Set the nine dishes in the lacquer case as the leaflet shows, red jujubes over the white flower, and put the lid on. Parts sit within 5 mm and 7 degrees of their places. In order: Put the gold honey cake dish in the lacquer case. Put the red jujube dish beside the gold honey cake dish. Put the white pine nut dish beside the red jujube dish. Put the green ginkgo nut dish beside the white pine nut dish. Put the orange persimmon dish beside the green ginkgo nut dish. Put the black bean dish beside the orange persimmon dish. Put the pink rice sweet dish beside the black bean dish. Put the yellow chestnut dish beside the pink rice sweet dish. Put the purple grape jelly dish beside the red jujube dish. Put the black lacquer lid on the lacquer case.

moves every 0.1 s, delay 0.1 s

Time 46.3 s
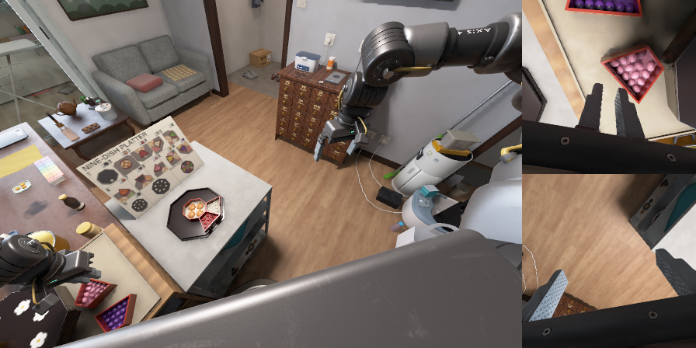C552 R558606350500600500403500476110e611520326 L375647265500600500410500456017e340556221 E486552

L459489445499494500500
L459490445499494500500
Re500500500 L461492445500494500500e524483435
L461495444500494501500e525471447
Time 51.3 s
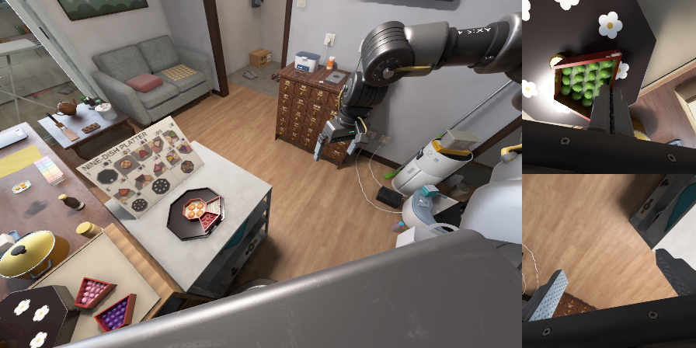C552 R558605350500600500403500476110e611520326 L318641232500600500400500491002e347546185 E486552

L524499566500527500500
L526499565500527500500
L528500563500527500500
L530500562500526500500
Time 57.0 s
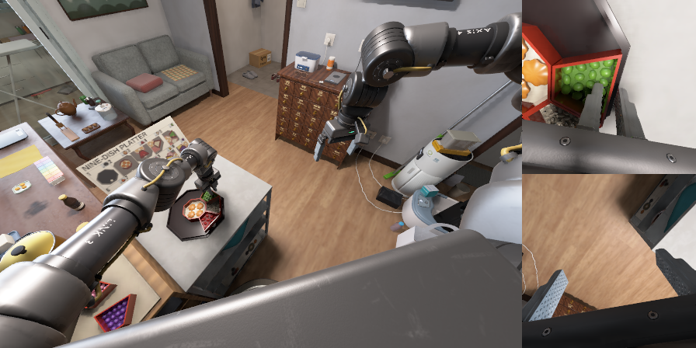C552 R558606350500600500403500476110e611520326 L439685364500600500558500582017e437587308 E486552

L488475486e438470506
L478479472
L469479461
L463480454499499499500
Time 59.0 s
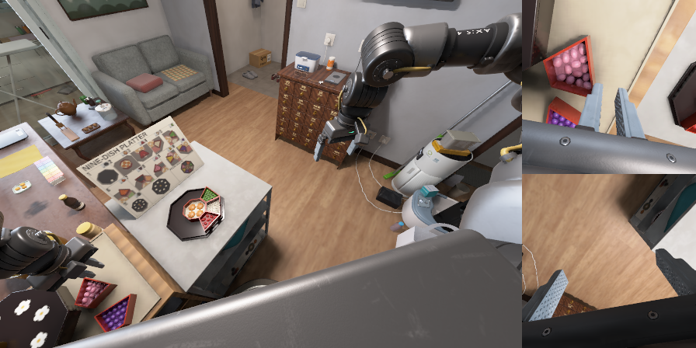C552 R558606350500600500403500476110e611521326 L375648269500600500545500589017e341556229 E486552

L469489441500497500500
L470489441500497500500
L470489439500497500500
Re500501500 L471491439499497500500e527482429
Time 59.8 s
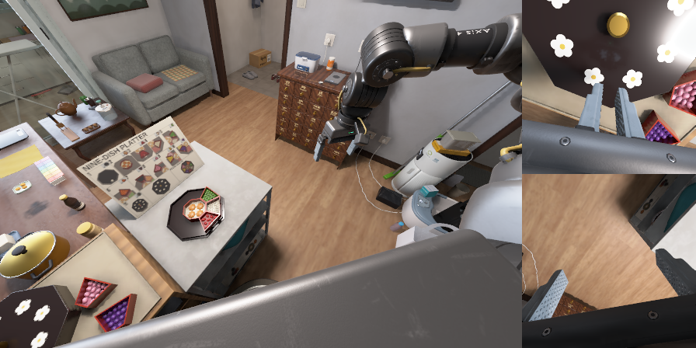C552 R558606350500600500403500476110e611521326 L352641223500600500537500593017e355545169 E486552

L474503437500497501500e533492462
L475504438500497500500e530495468
L476505438500497500500e526497475
L477506436500497500500e524496478
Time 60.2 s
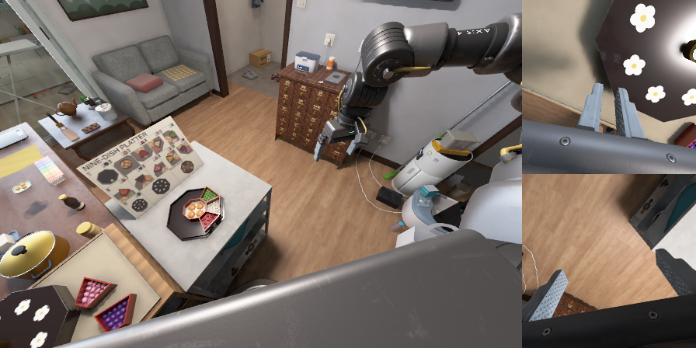C552 R558606350500600500403500476110e611521326 L341642195501600500533500594017e369541153 E486552

L477506436500497500500e519497484
L478506437500497501500e513501489
L478507436499497501500e508503493
L479507436500497501500e504504496
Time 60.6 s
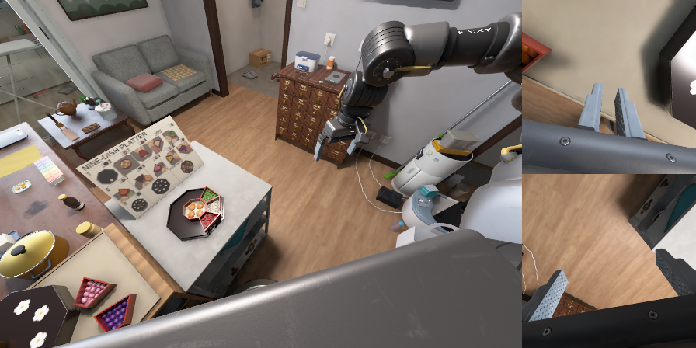C552 R558606350500600500403500476110e611521326 L331644169500600501529499596017e376540146 E486552

L480508436500498500500e499507500
L481507436499498500500e495510503
L481508437e490519506
L484508445
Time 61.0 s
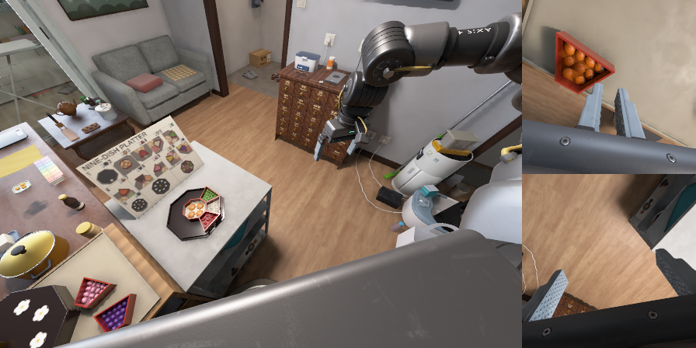C552 R558605350500600500403500476110e611520326 L324647142500600500526500597017e376542146 E486552

L488508457
L492507473
L496503488
L499501498
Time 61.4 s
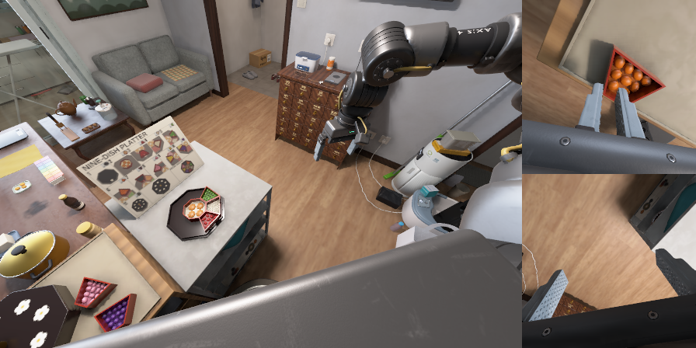C552 R558605350500600500403500476110e612521326 L320650127500600500526500597017e371550150 E486552

hold
L500500500
hold
L499505500
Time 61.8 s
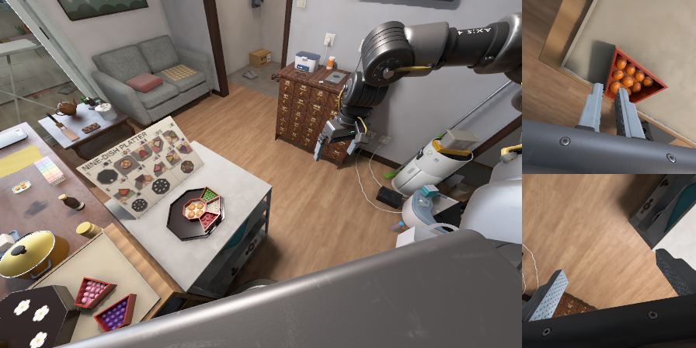C552 R558605350500600500403500476110e611521326 L319650126500600500526500597017e371551150 E486552

L499511501
L500518501
L500522501
L500520500
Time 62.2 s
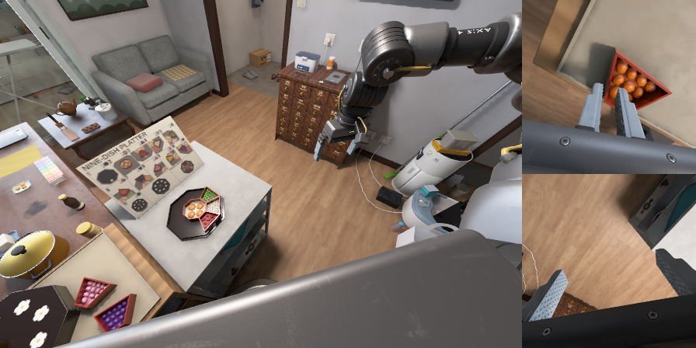C552 R558605350500600500403500476110e611520326 L319655127500600500526500597017e370554151 E486552

L500515500500499500483
L500509500
hold
hold
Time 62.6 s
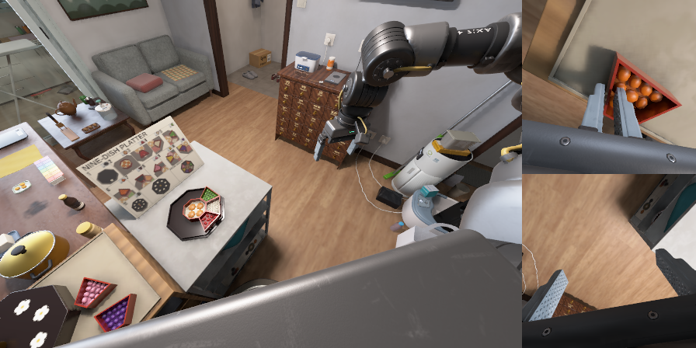C552 R558605350500600500403500476110e612520326 L319661127500600500525500597013e369560153 E486552

hold
hold
hold
L500489500
L500477501
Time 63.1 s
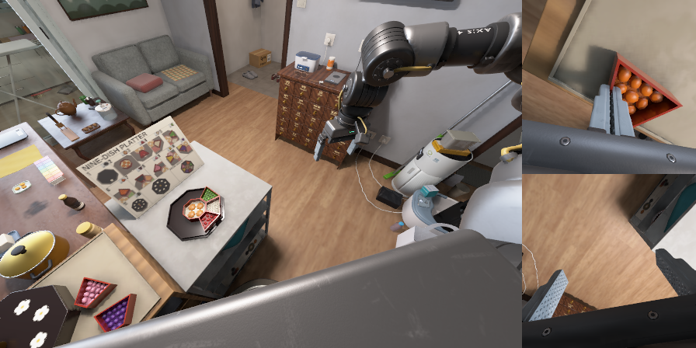C552 R558605350500600500403500476110e611520326 L319661127500600500525500597002e369560153 E486552

L499469504
L498468511
L495474528
L491483545501501500500
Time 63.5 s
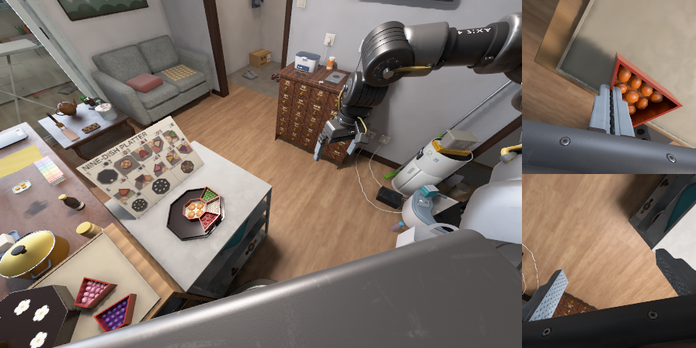C552 R558605350500600500403500476110e611520326 L318649130500600499525501597002e370550151 E486552

L488489558501502500500e496489504
L488490563500503500500
L490491566500504500500
L492492567500505500500
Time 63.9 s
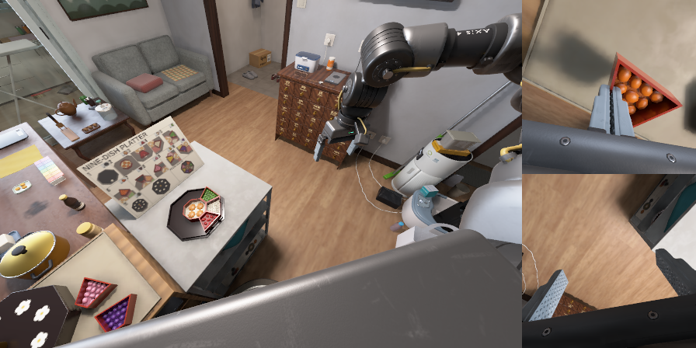C552 R558606350500600500403500476110e611521326 L314645153500600499528501596002e369545152 E486552

L494492566501505500500e485499517
L495493567501506500500e483501520
L497496566501506499500e481504523
L498498567500506499500e480505525
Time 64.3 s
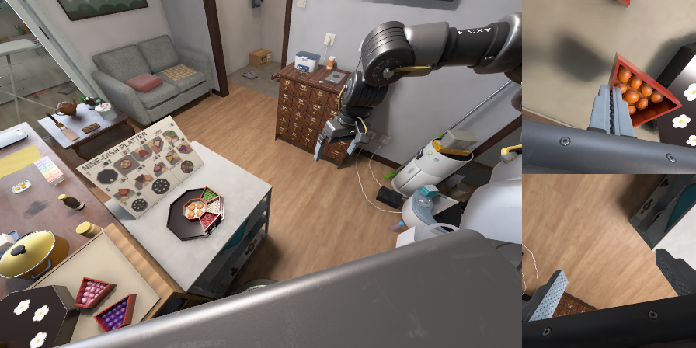C552 R558605350500600500403500476110e611520326 L311641179500600500535500594002e363543159 E486552

L500498567500506500500e480507527
L503498568500507500500e480507529
L506498567500507500500e481508530
L508500567501506500500
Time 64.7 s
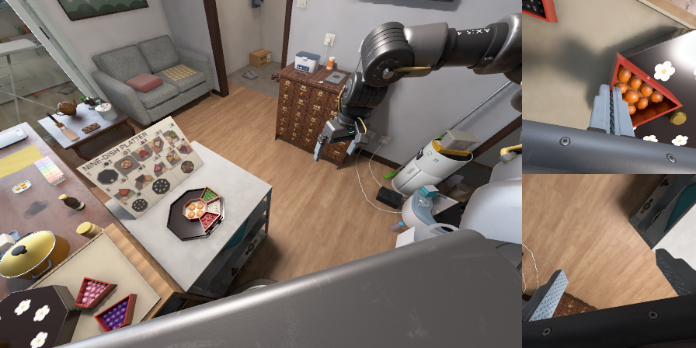C552 R558606350500600500403500476110e611521326 L311641207500600500544500590002e355546170 E486552

L510500566501506500500
L512499565500506500500
L515499565500507500500
L517499565500507500500
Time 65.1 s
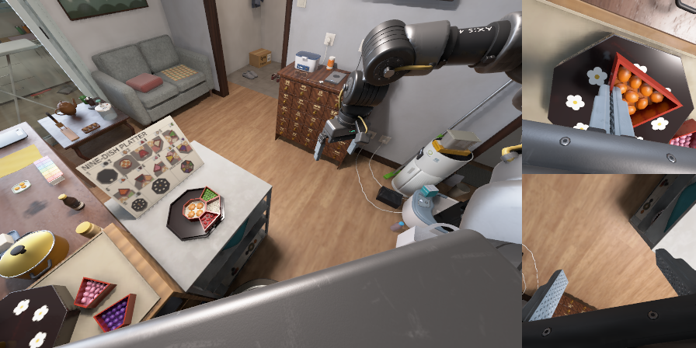C552 R558605350500600500403500476110e611520326 L315640233500600500551500586002e347548184 E486552

L519499564500506500500
L522499563500506500500
L525500563500506500500
L527501561500506500500e494508550
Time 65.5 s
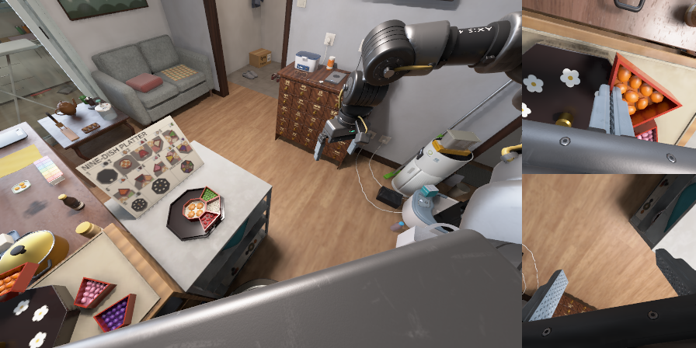C552 R558605350500600500403500476110e611520326 L323640259500600500559500581002e342553202 E486552

L529502561501506500500e497507552
L531504559501507500500e500506552
L534508556500507499500e503503555
L535510556500506500500e506496559
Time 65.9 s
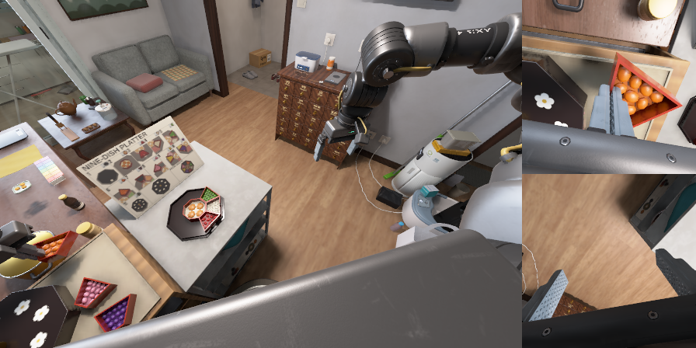C552 R558606350500600500403500476110e611520326 L335642283500600500566500575002e340557223 E486552

L537511555500506500500e510496559
L539511553500506500500e514501557
L541511551501507500500e517504554
L542512549501506500500e520508552
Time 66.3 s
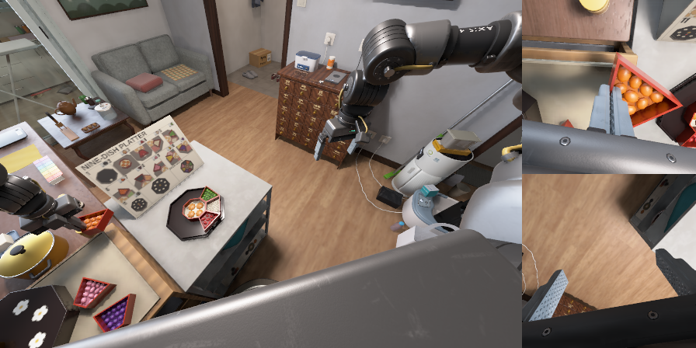C552 R558605350500600500403500476110e611520326 L350646305500600499572500570002e344556247 E486552

Re500498500 L544514547500506500500e524510552
L545514547500506500500
L546514547501507500500
L547518543501507500500
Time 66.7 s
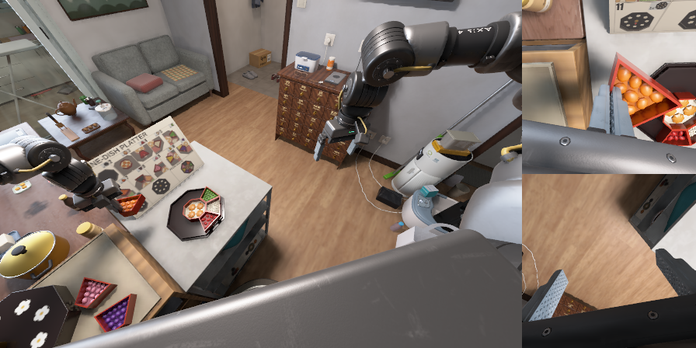C552 R558606350500600500403500476110e611520326 L368653325500600500578500563002e354560268 E486552

L548519541501506500500
L548521540500505500500
L549523539500505500500
L549523537501504500500
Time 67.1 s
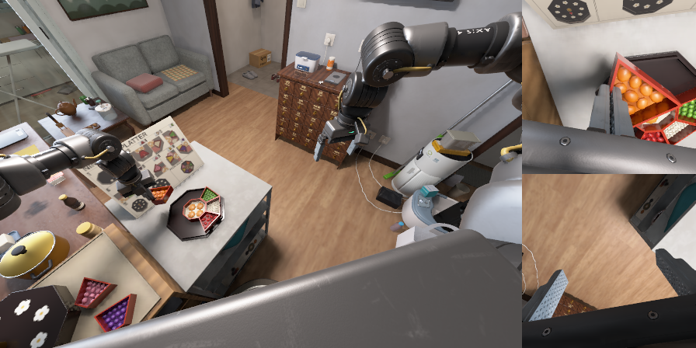C552 R558606350500600500403500476110e611520326 L387661342500600500583500556002e370566287 E486552

L550523535501503500500
L547522533
L538519526
L527515518
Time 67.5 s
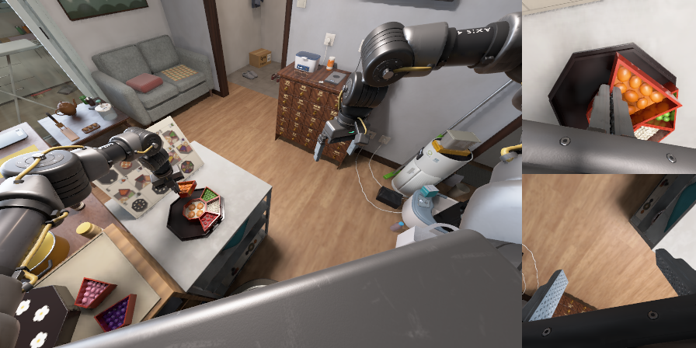C552 R558606350500600500403500476110e611520326 L406670356500600500585500553002e392574301 E486552

L513509509
L505503503
hold
hold
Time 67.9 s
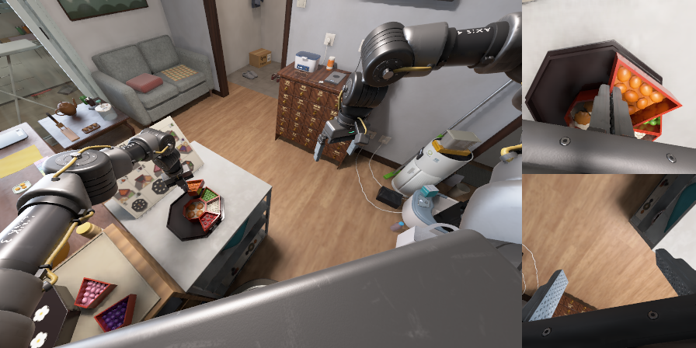C552 R558606350500600500403500476110e611520326 L411673360500600500584500554002e403577305 E486552

hold
L501506499
L501512498
L500515498
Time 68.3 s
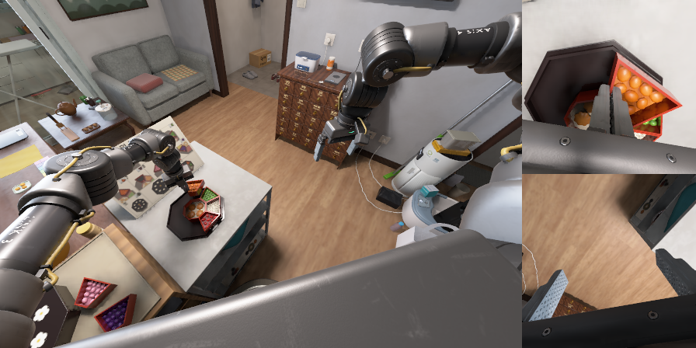C552 R558606350500600500403500476110e611520326 L411675359500600500585500553002e403577306 E486552

L499512500
L500511498
L501510497
L501508497
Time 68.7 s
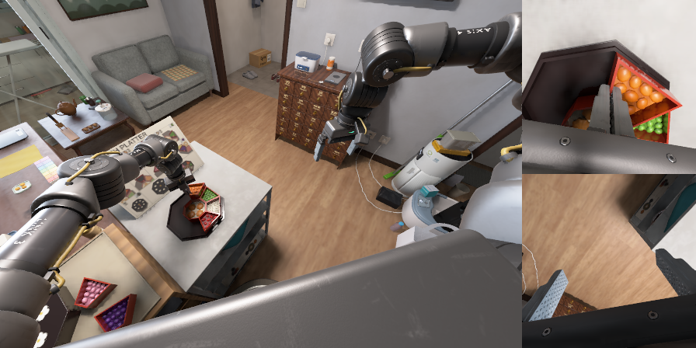C552 R558606350500600500403500476110e611520326 L412680359500600500585500553002e406581305 E486552

L500506498
L500506498
L500506499
L500507499
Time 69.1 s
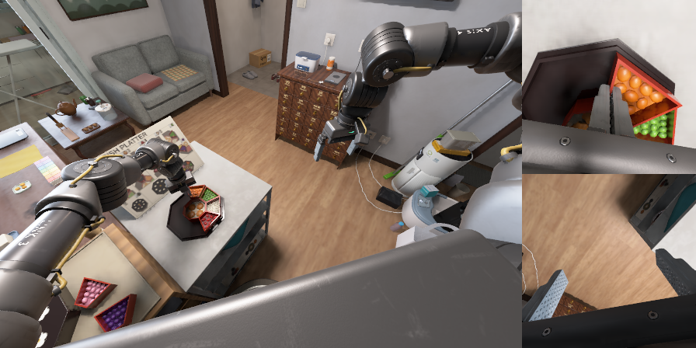C552 R558606350500600500403500476110e611520326 L412683358500600500585500553002e406583305 E486552

L500507500
L500507500
L500506500
hold
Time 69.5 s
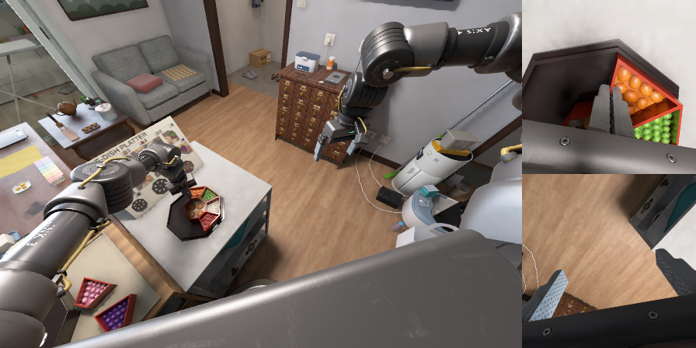C552 R558606350500600500403500476110e611520326 L412686358500600500584500554002e409585305 E486552

hold
hold
L500502500500500500515
hold
hold
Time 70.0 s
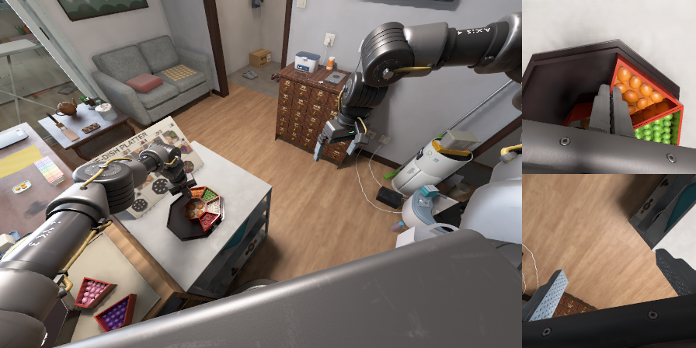C552 R558606350500600500403500476110e611520326 L412686358500600500585500553002e410586305 E486552

hold
L500498500
L499488499
L498477498
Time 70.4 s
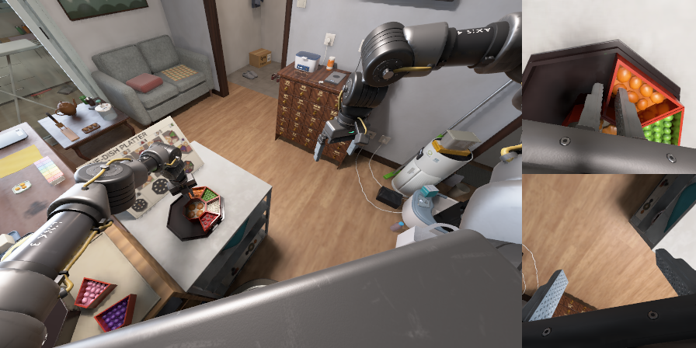C552 R558606350500600500403500476110e611520326 L412686358500600500585500553017e410586305 E486552

L491472490500499500500
L483474478500497500500
L471476464500492500500e437483475
L464477455499485500500e435483465
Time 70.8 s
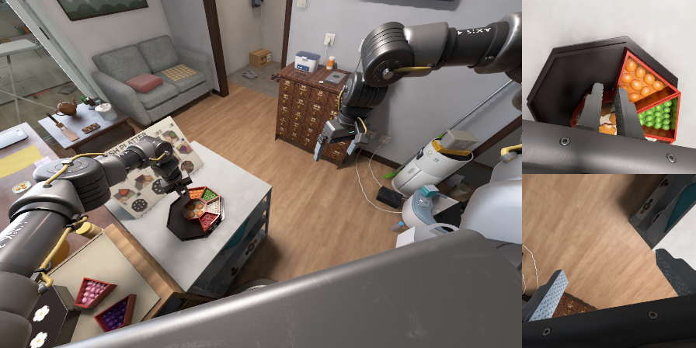C552 R558606350500600500403500476110e611520326 L409678355500600500584500554017e395579301 E486552

L459478449499475500500
L459478448500467499500
L459479447500462499500
L459480447499459500500e454484450
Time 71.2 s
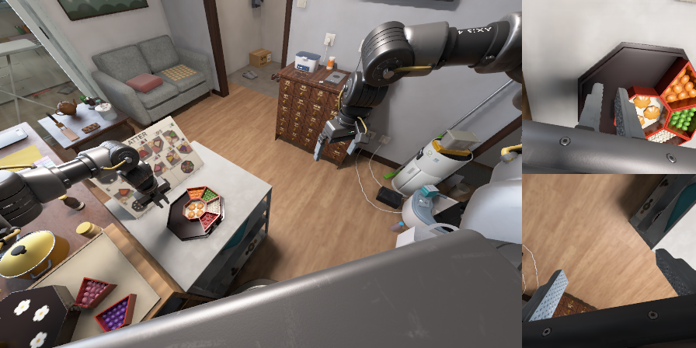C552 R558605350500600500403500476110e611520326 L394667335500600501563500578017e370574285 E486552

L459481447499457500500e460480451
L459481447499456499500
L458482446499456499500
L458483447499457499500
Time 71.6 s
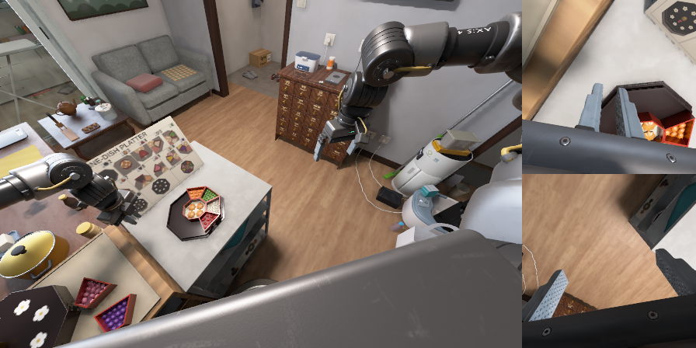C552 R558606350500600500403500476110e611520326 L377659314500600501509499600017e352567264 E486552

L459485447499458500500
L459486447499458500500
L459486447500457500500
L459486447500457500500
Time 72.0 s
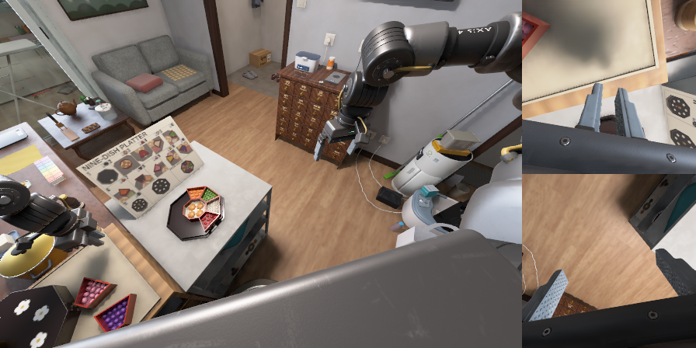C552 R558605350500600500403500476110e611520326 L361653292500600500451500587017e343563239 E486552

L458486446500457500500
L458489446500457500500
L459493447500458499500
L458496446499458499500
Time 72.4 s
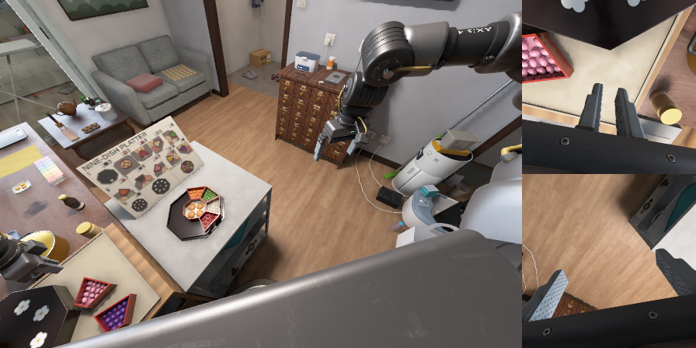C552 R558605350500600500403500476110e611520326 L346648273500600501414499551017e340557214 E486552

L457498446499457500500
L458500446500458500500
L457501445500457501500
L457501446500458500500
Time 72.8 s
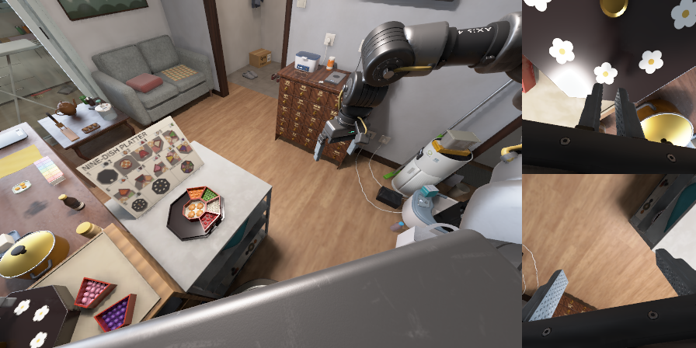C552 R558605350500600500403500476110e611520326 L329646252500600500400500493017e343552196 E486552

L457500447500458500500e506496476
L457501446500457500500
L458502447500458501500
L458502446499459501500
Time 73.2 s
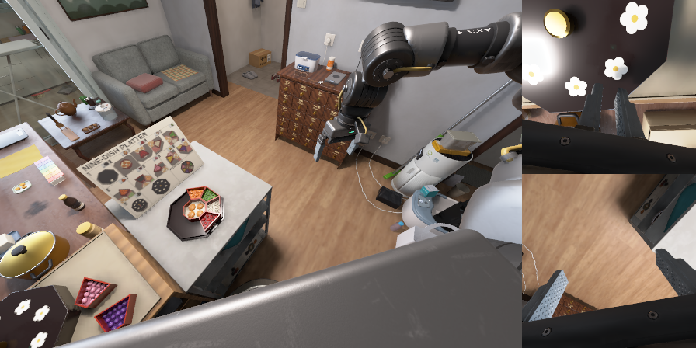C552 R558606350500600500403500476110e611520326 L310647227501600501427501432017e346550187 E486552

L458502445499462501500
L458503446500467500500
L459505448500476500500
L460505451500484501500
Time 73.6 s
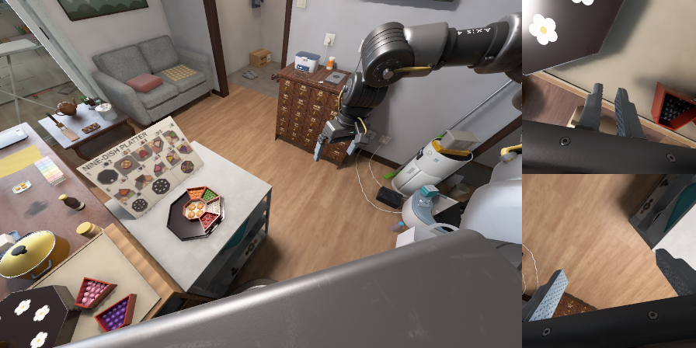C552 R558606350500600500403500476110e611520326 L293648205501600500472500404017e346551188 E486552

L466505460499492501500
L475504471499497501500
L488504485
hold
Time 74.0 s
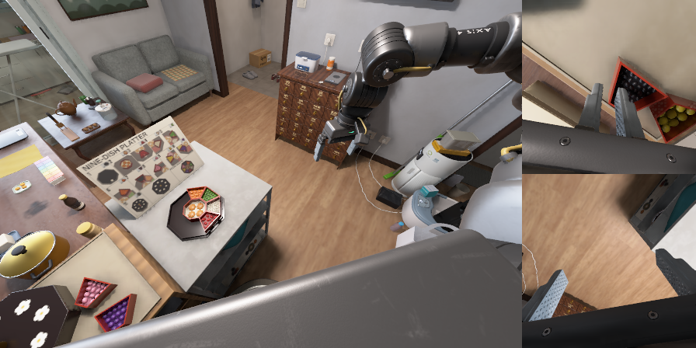C552 R558606350500600500403500476110e612520326 L280650188500600500487500401017e343559200 E486552

hold
hold
hold
hold
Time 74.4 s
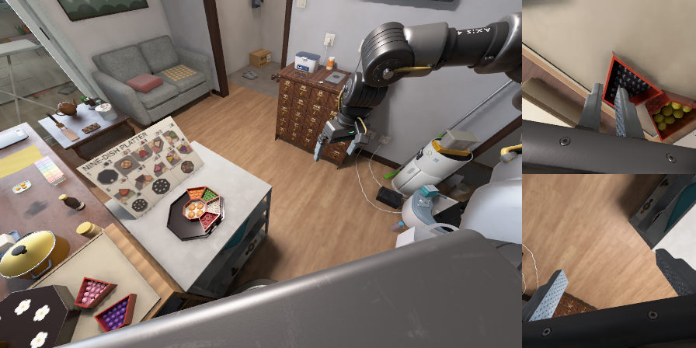C552 R558606350500600500403500476110e611520326 L278650186500600500487500401017e342559200 E486552

L500506501
L501512501
L501519501
L500522501
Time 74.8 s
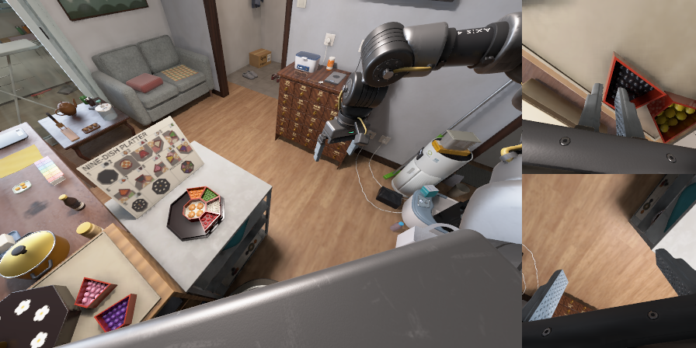C552 R558606350500600500403500476110e611520326 L278653187500600500487500401017e343560200 E486552

L500521500
L501516500500501500483
L501509499
hold
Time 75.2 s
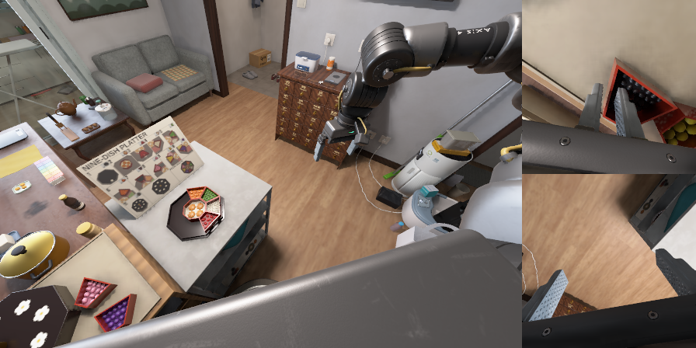C552 R558606350500600500403500476110e611520326 L279661187500600499486499401017e343564201 E486552

hold
L500500500
hold
hold
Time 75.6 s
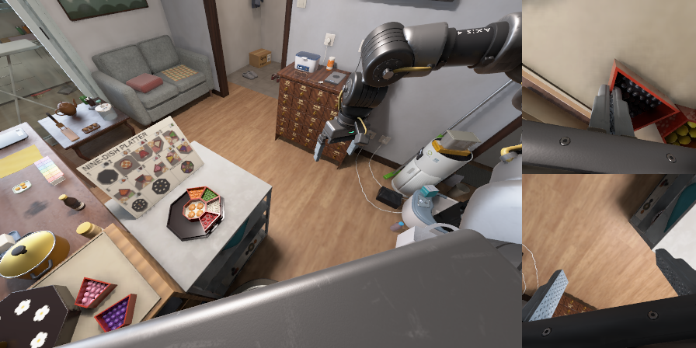C552 R558606350500600500403500476110e611520326 L279662187500600500486500401002e343565201 E486552

hold
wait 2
L499492501
L499484500
L500478500
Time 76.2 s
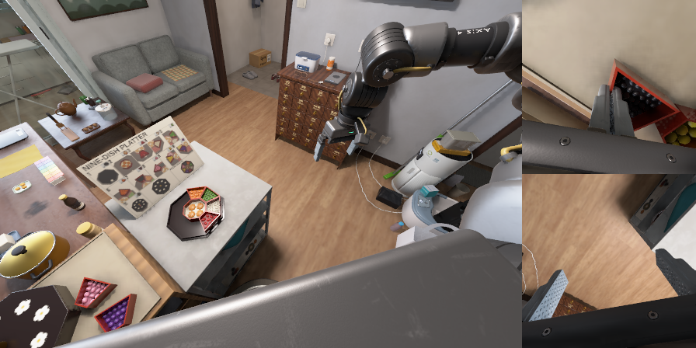C552 R558606350500600500403500476110e611520326 L279661187500600500486500401002e343564201 E486552

L503474502
L505470506500500500500
L514472517500502500500
L526477531500505499500e506478474
